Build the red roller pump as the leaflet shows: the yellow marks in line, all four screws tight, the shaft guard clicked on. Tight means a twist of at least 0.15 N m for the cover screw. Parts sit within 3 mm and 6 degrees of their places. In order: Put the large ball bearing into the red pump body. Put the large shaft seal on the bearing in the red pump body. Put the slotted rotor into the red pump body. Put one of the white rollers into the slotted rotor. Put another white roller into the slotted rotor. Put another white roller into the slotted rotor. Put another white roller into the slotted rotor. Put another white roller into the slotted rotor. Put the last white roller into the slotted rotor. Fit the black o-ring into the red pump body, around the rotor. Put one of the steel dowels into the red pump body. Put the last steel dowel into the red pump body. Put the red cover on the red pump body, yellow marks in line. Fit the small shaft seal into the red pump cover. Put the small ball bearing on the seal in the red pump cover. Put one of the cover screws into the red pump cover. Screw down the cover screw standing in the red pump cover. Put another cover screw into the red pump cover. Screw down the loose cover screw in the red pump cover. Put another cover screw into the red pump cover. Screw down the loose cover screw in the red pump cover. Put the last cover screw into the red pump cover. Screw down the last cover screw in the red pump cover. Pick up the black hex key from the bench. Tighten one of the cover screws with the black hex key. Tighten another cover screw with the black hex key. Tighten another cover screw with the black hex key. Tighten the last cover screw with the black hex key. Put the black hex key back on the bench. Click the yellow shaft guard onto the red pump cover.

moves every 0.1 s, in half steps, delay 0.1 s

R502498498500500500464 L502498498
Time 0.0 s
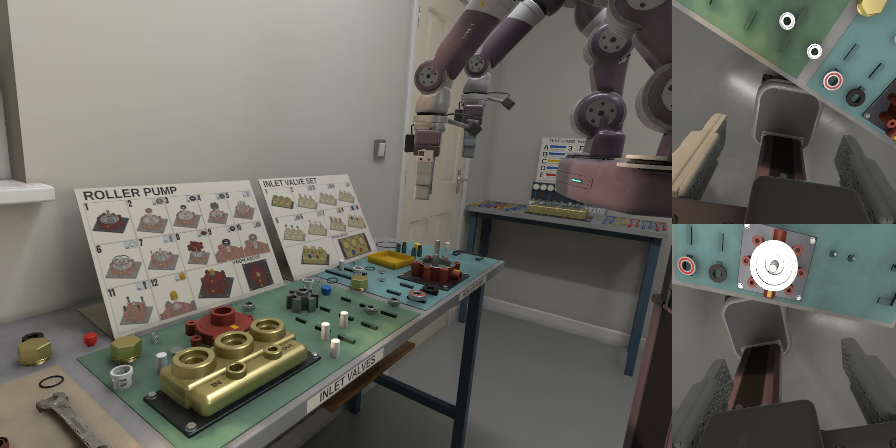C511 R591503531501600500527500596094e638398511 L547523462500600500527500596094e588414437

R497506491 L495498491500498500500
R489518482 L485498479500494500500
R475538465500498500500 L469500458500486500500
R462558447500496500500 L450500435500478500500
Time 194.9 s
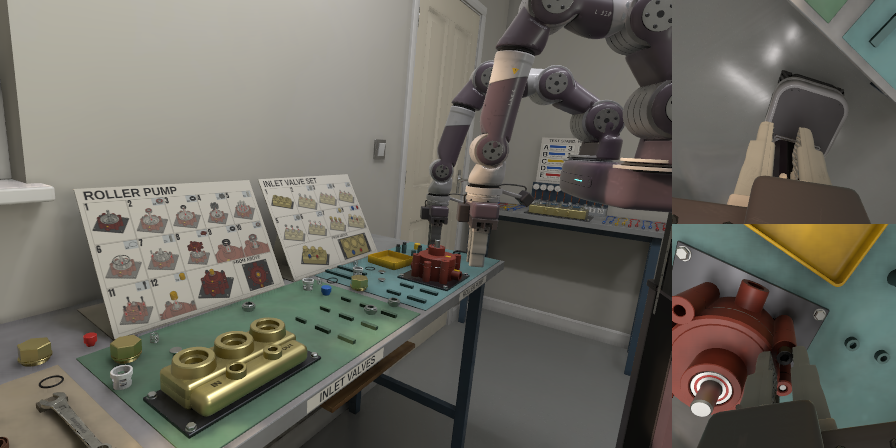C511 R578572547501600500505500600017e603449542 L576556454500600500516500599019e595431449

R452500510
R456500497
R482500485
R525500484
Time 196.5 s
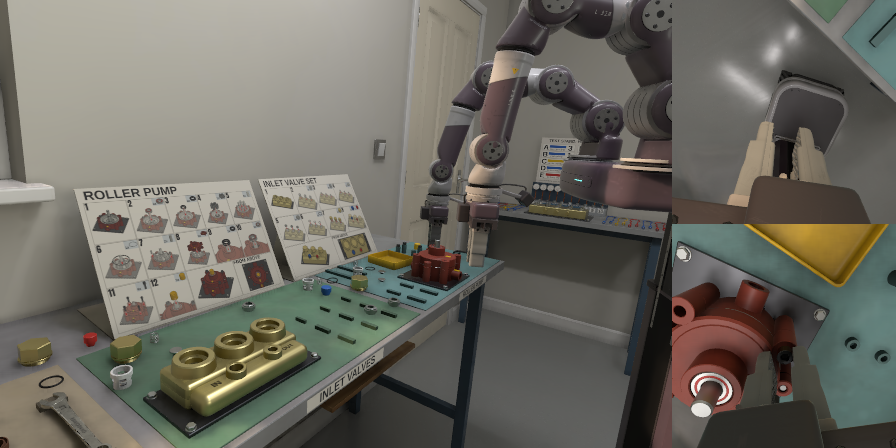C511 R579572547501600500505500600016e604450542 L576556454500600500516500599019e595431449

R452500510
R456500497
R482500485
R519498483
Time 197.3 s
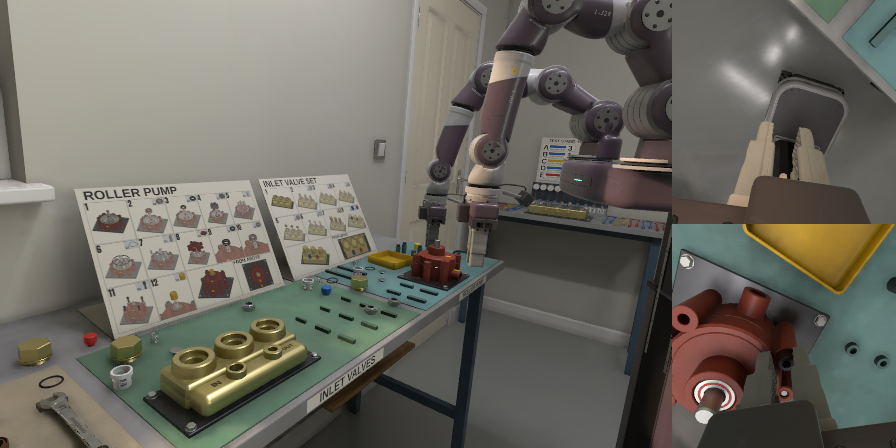C511 R576572547500600500505500600017e603450542 L576556454500600500516500599019e595431449

R502500502
hold
hold
hold
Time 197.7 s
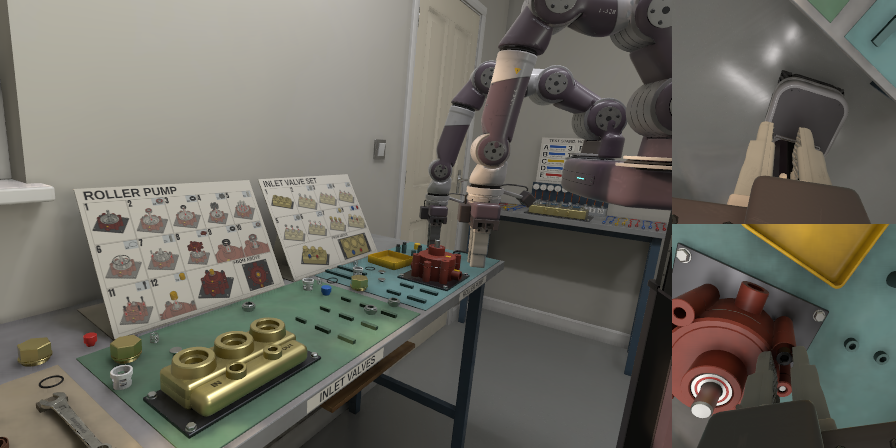C511 R577572547501600500505500600016e603450543 L576556453500600501516499599019e595431449

hold
R502484500
R502470502
R502448514500502500500
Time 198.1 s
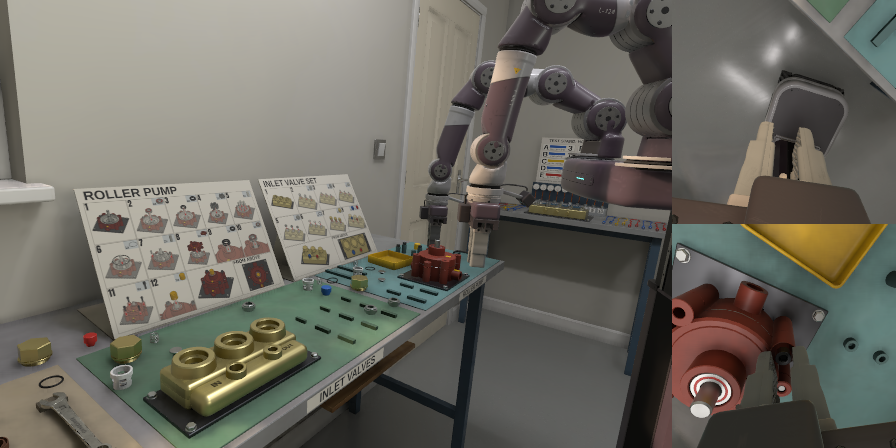C511 R577571547501600500505500600016e603449543 L576556453500600500516500599019e595431449

R503436531500504500510
R502450561500504500500
R502476585500504500500
R499498599500504500500
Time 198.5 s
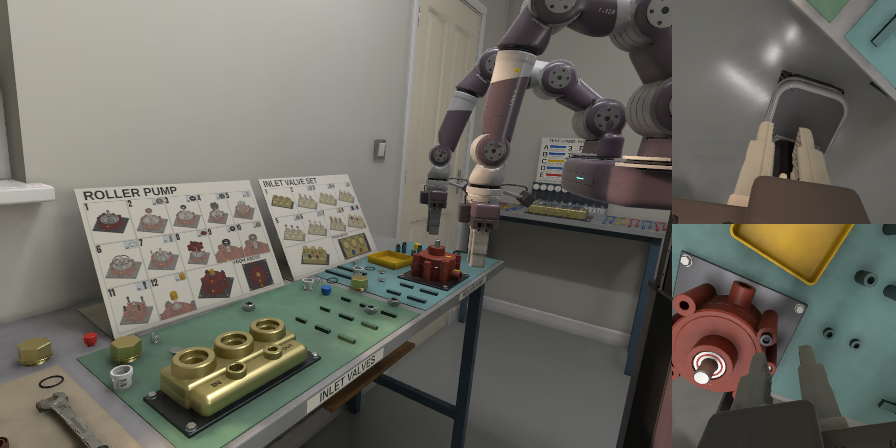C511 R578561553501600500507500600026e607441547 L576556453500600501516499599019e595431449

R499508601500506500500
R501512602502506500500
R502516598
R502534582502504500500
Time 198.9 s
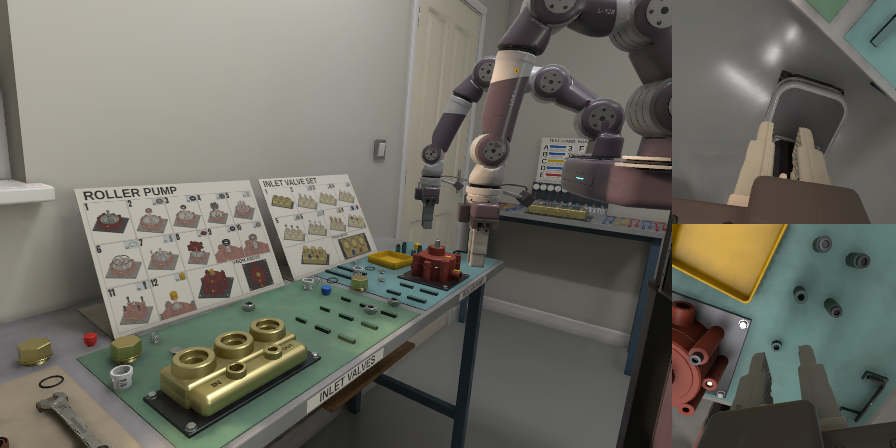C511 R577562574501600499511501599026e609444560 L576556453500600500516500599019e595431449

R502552561502504500500
R502552535502504502500
R502536514
R502518502
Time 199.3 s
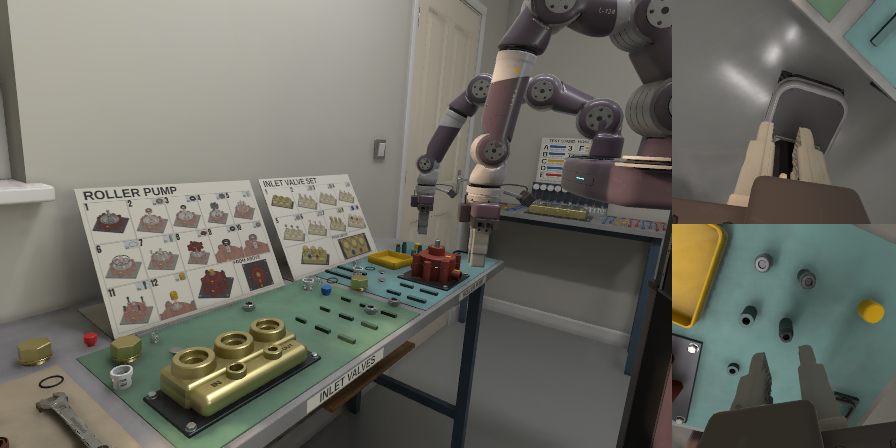C511 R577571587501600499513501599026e610454569 L576556453500600500516500599019e595431449

R500504498502500500500
hold
hold
R502508498
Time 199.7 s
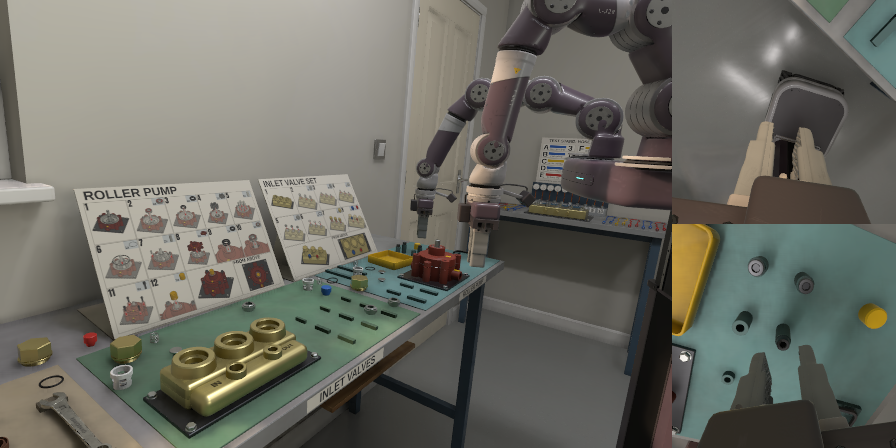C511 R577573588500600500514500599026e609457569 L576556453500600500516500599019e595431449

R500520498
R500530498
R500534498
R502530498
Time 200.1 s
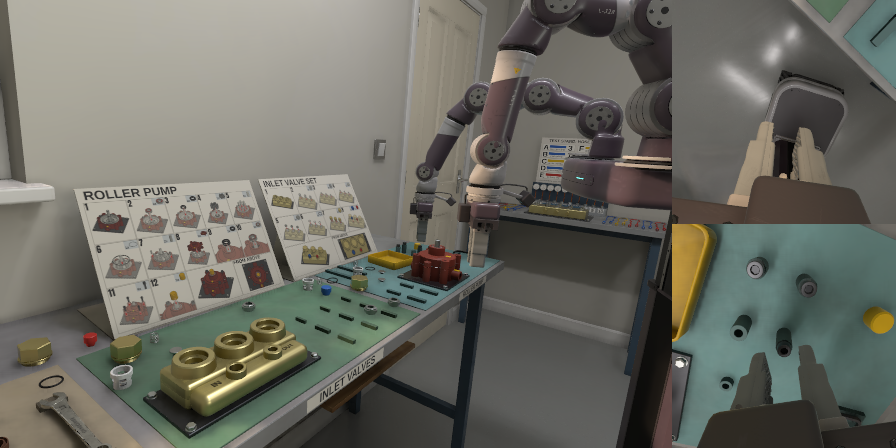C511 R577577587500600500514500599026e609460569 L576556453500600500516500599019e595431449

R502522498
R502512500
hold
hold
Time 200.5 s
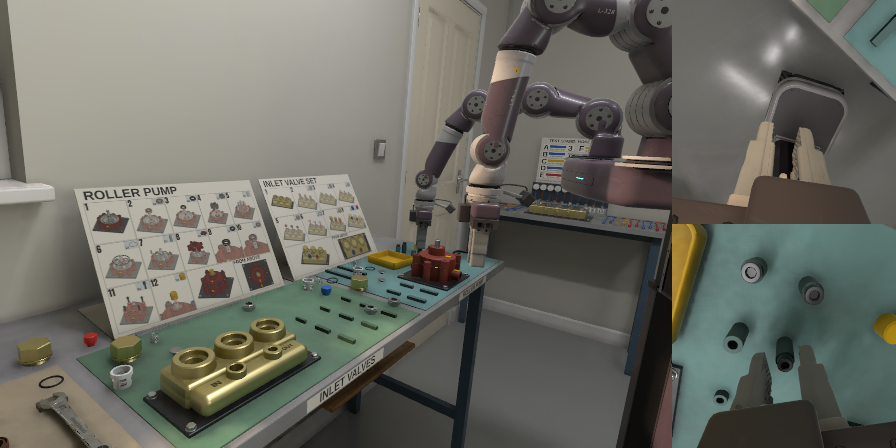C511 R577582587501600500514500599026e608465569 L576556453500600500516500599019e595431449

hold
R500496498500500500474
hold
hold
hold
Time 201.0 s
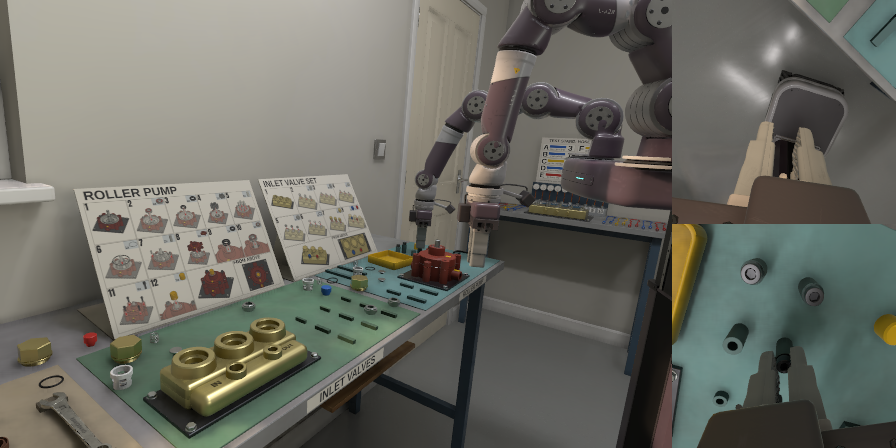C511 R577582587500600500514500599012e608465569 L576556453500600500516500599019e595431449

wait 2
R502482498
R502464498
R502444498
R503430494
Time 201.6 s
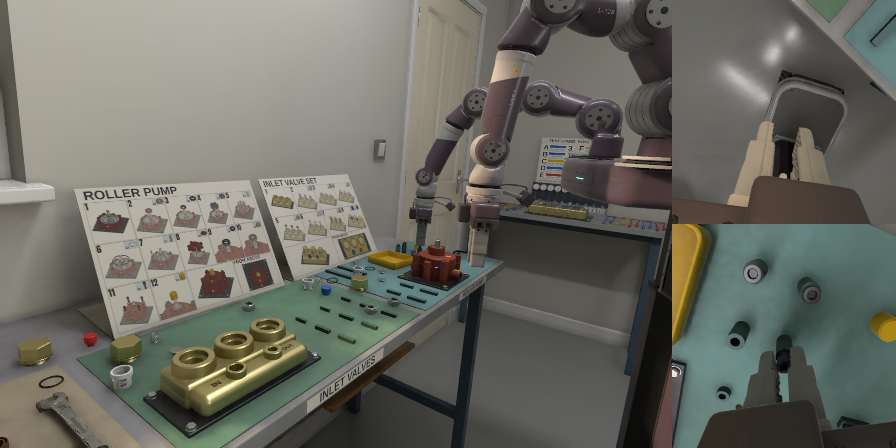C511 R577579587500600500514500599013e609462569 L576556453500600500516500599019e595431449

R503418472500498500500
R505416446
R506432418498496498500
R507452398498496498500
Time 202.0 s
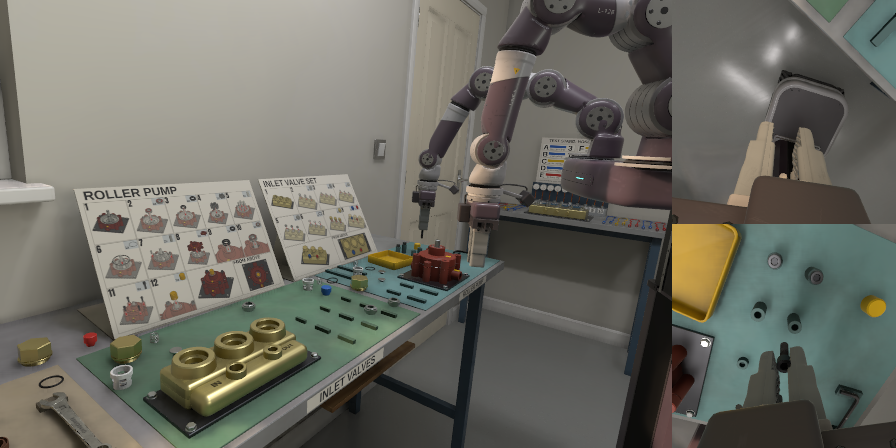C511 R577564582499600501513499599012e611447564 L576556453500600500516500599019e595431449

R507466388
R507470386498496500500
R507470386
R507470386
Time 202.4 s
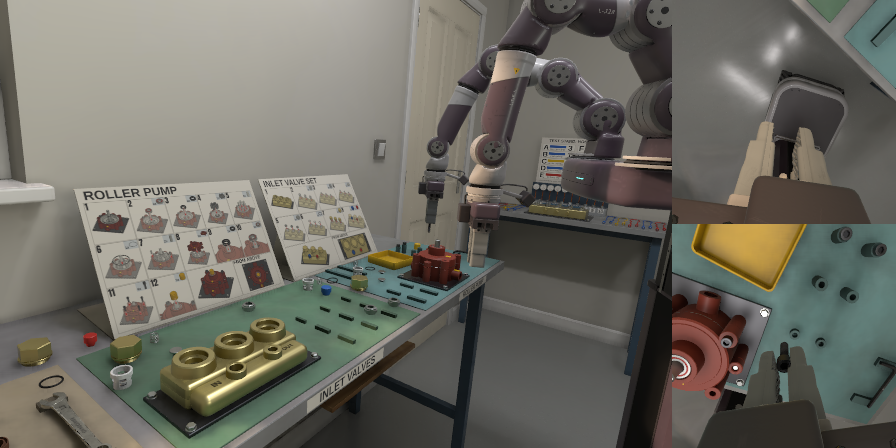C511 R578555561500600501511499599012e610436550 L576556453500600500516500599019e595431449

R507470386498496500500
R507472386
R507480386498496498500
R507496388498496498500
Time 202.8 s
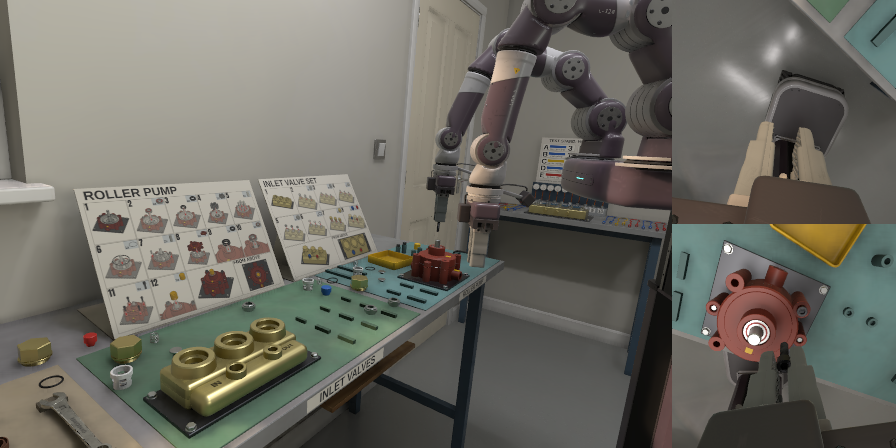C511 R579549537500600501509499600012e612430535 L576556453500600500516500599019e595431449

R507532408498496500500
R507564434498496500500
R504566464
R502550486
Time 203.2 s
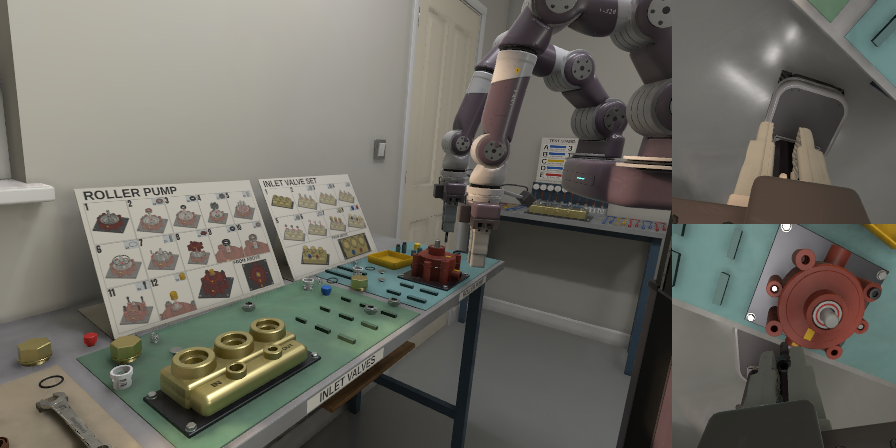C511 R579555519501600501506499600012e609435522 L576556453500600501516499599019e595431449

R502526498
R504508501
hold
hold
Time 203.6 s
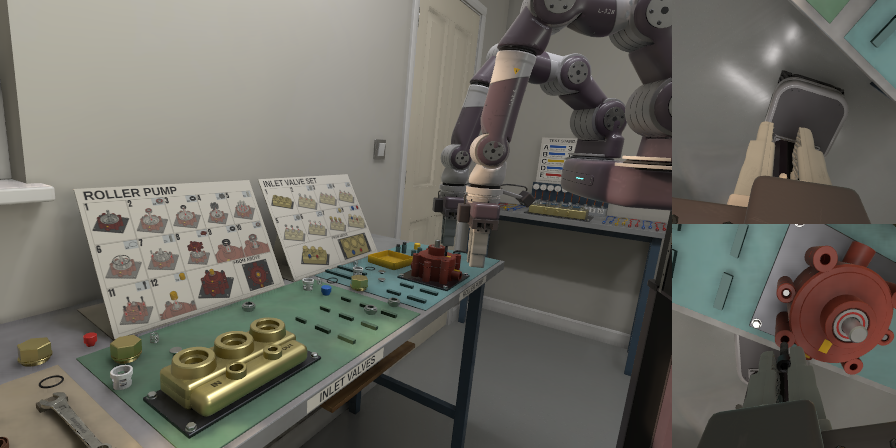C511 R579562517501600501506499600012e607440520 L576556453500600500516500599019e595431449

R502508502498500500500
R501518504
R502518502498500502500
R502514500
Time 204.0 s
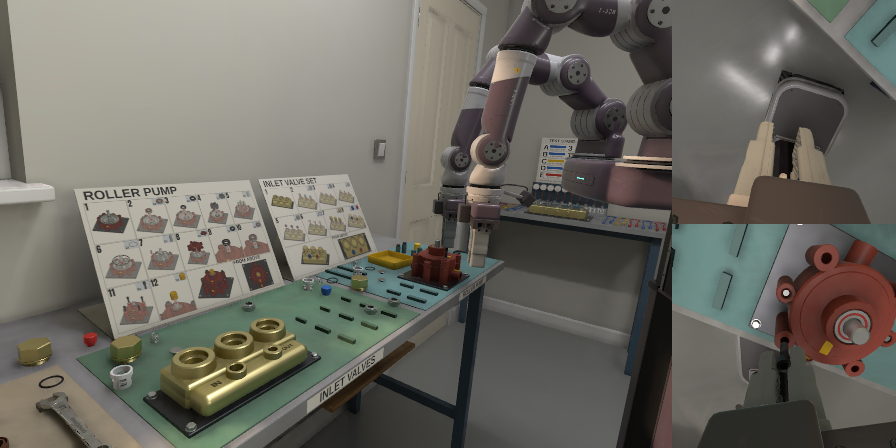C511 R579564517501600500506500600012e606442521 L576556453500600501516499599019e595431449

R502510500
R502510500
hold
hold
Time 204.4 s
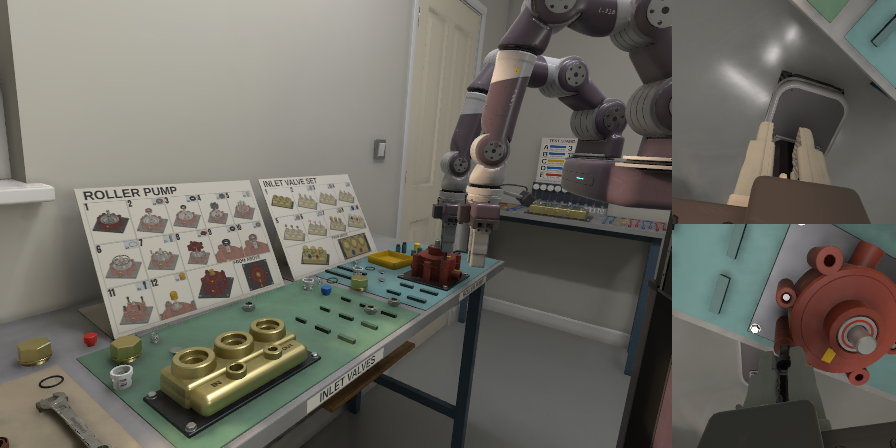C511 R579566517500600499506501600012e605444521 L576556453500600501516499599019e595431449

hold
R504512501
R502524500
R502522500
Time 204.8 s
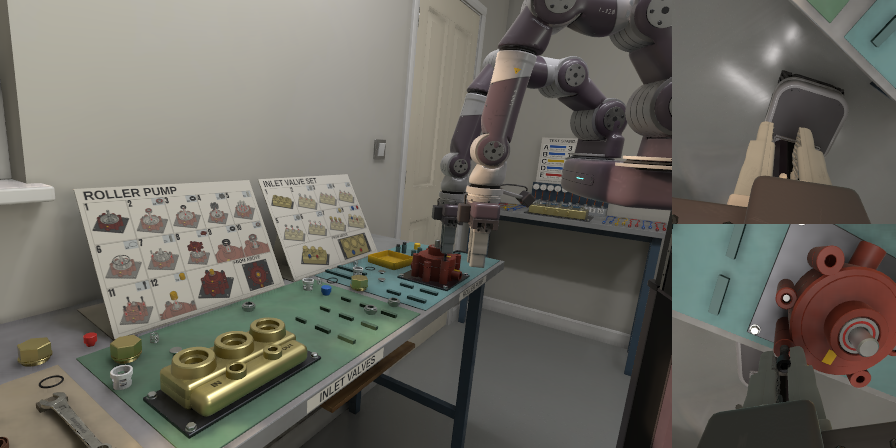C511 R579568517500600499506501600012e605445521 L576556453500600500516499599019e595431449

R502510500
R502502500
R502500500500500500510
R502500500500500500504
